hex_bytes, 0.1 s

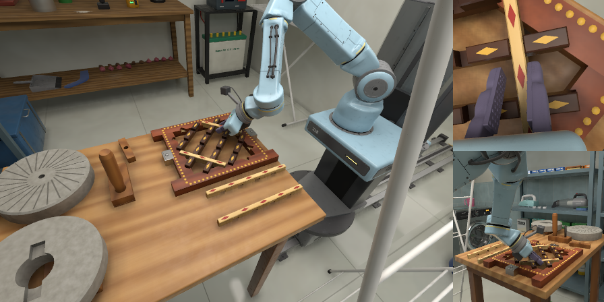R 14 459 619, -67 70 23, 32 0 95, 23. Base. Camera 492, 4 68 73, 100 -6 0

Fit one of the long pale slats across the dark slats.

8318047D5800800800AD1800800800
